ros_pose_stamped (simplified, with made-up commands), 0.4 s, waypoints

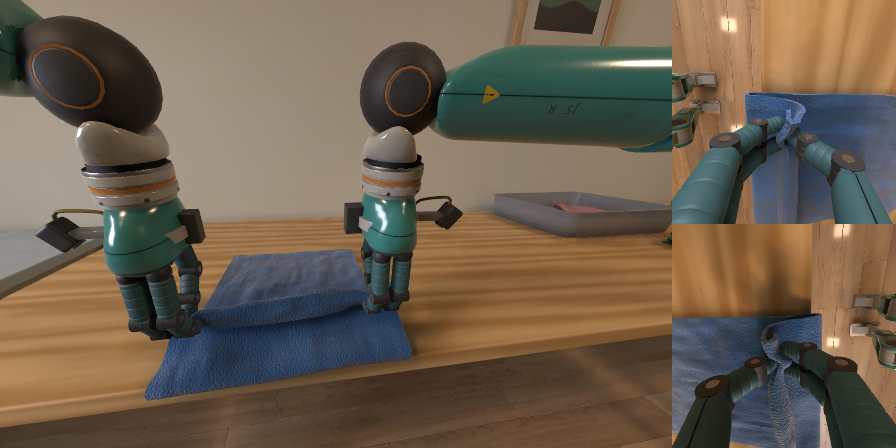R 458 -106 77, 17 -1 -99, -99 0 -17, 1, tips 0 -13 145, 12 4 146, -12 5 147. L 452 125 76, 16 0 -99, 99 0 16, 0, tips 0 9 146, 12 -7 147, -12 -7 148. Base. Head -9 17. Camera 200 -14 261, 94 -14 -30, -15 -99 0
right_pose: {position: {x: 0.4578, y: -0.1061, z: 0.0766}, orientation: {x: -0.705, y: 0.704, z: -0.062, w: 0.056}}
right_gripper: {position: 0.0009}
right_thumb: {thumb_x: 0.0000, thumb_y: -0.0133, thumb_z: 0.1448}
right_index: {index_x: 0.0115, index_y: 0.0043, index_z: 0.1463}
right_middle: {middle_x: -0.0115, middle_y: 0.0051, middle_z: 0.1468}
left_pose: {position: {x: 0.4520, y: 0.1250, z: 0.0759}, orientation: {x: 0.705, y: 0.704, z: 0.057, w: 0.056}}
left_gripper: {position: 0.0000}
left_thumb: {thumb_x: 0.0000, thumb_y: 0.0095, thumb_z: 0.1459}
left_index: {index_x: 0.0115, index_y: -0.0066, index_z: 0.1474}
left_middle: {middle_x: -0.0115, middle_y: -0.0072, middle_z: 0.1475}
base: {forward: 0.0000, left: 0.0000, turn_left: 0.000}
head: {pan: -0.148, tilt: 0.302}

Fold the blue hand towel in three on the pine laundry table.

right_pose: {position: {x: 0.4888, y: -0.1060, z: 0.0569}, orientation: {x: -0.703, y: 0.702, z: -0.086, w: 0.077}}
right_gripper: {position: 0.0000}
right_thumb: {thumb_x: 0.0000, thumb_y: -0.0037, thumb_z: 0.1410}
right_index: {index_x: 0.0115, index_y: -0.0027, index_z: 0.1433}
right_middle: {middle_x: -0.0115, middle_y: -0.0037, middle_z: 0.1427}
left_pose: {position: {x: 0.4833, y: 0.1250, z: 0.0564}, orientation: {x: 0.704, y: 0.702, z: 0.078, w: 0.077}}
left_thumb: {thumb_x: 0.0000, thumb_y: -0.0025, thumb_z: 0.1406}
left_index: {index_x: 0.0115, index_y: 0.0035, index_z: 0.1429}
left_middle: {middle_x: -0.0115, middle_y: 0.0036, middle_z: 0.1425}
head: {pan: -0.147, tilt: 0.303}
